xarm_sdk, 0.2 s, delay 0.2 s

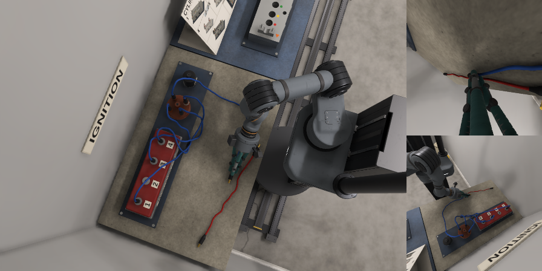R 320 220 881, 3 73 -68, -1 -68 -73, 13. Base. Camera 385 347 2286, 7 -16 -98, -95 -32 -2
arm.set_servo_cartesian([319.9, 219.9, 880.6, -132.8, -0.9, -1.4])
arm.set_gripper_position(84)
base.move(0.0, 0.0, 0.0)

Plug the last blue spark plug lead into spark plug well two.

arm.set_servo_cartesian([353.7, 230.5, 954.6, -135.7, -15.2, 6.9])
arm.set_gripper_position(0)
base.move(0.0, -0.2, 0.0)
